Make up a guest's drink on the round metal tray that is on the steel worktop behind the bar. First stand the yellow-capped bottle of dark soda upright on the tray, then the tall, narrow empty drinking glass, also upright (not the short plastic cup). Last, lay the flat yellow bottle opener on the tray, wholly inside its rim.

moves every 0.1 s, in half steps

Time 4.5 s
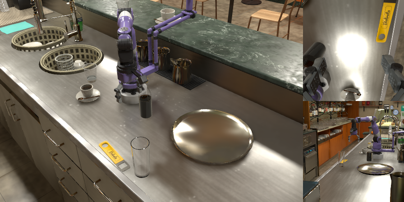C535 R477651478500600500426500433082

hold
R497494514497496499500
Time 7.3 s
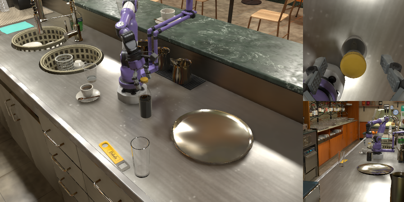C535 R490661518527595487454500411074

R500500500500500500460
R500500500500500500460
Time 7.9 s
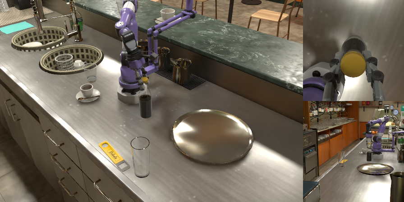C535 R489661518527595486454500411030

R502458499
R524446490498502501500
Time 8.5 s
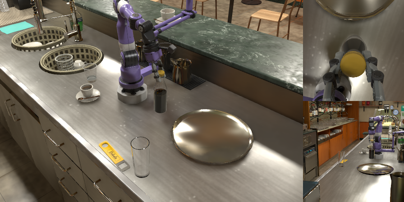C535 R509650511525596486450500413030

R607498465498506496500
R605500466498506496500
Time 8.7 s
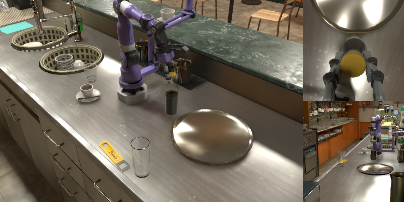C535 R521650507525596485448500414030

R605500466499506498500
R606500463499508498500
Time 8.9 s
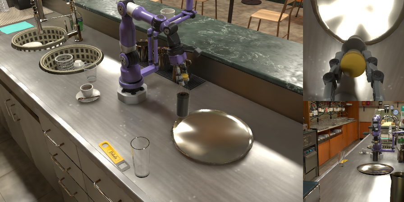C535 R532651503524596485446500416030

R606500463497508497500
R604500464497506497500
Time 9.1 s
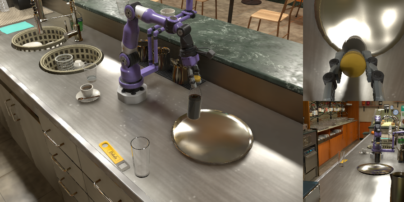C535 R544651499524596483444500417030

R604500464499506498500
R590508467499506498500
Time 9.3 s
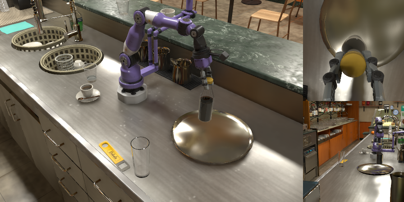C535 R555651496523596483442500419030

R570518476
R543516484499502498500
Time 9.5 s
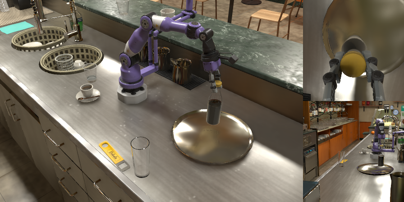C535 R561654493524596483441500419030

R519506492499502498500
hold
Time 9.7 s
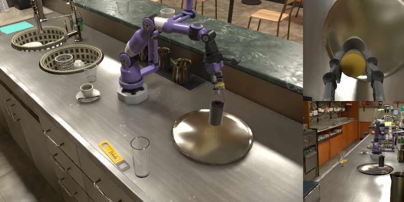C535 R562654493524595482440500420030

hold
R498500501
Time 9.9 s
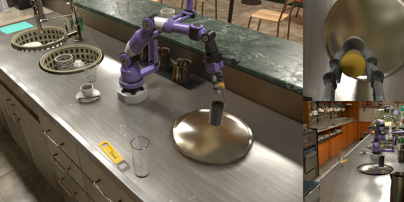C535 R562654493524595482440500420030

R500512500
R500522500
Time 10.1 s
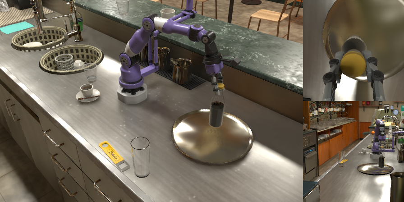C535 R562656493524595482440500420030

R500524500
R498520501
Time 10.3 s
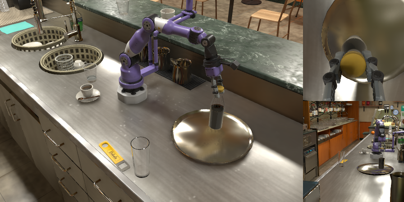C535 R562659493524595482440500420030

R498510501
hold
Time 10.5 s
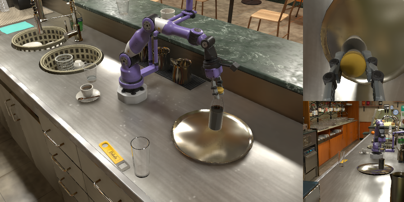C535 R562660493524595482440500420030

hold
R500502500500500500540
